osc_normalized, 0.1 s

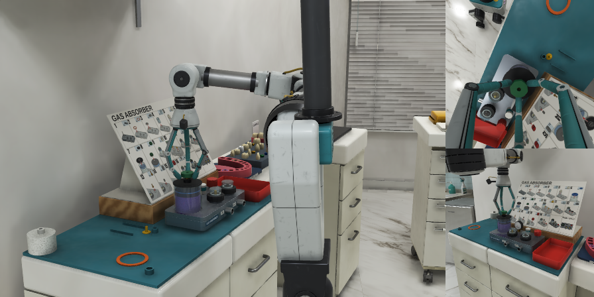R 394 -535 165, 0 0 -100, 95 -31 0, 35, tips 0 -26 199, 20 13 199, -20 9 199. Base. Camera -52 1100 665, 19 -95 -24, -98 -20 -1

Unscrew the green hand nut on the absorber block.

[0.000, 0.000, 0.000, 0.000, 0.000, 0.000, 0.57, 0.000, -0.006, 0.001, 0.010, 0.006, 0.001, 0.000, 0.000, 0.000, 0.000, 0.000, 0.000]
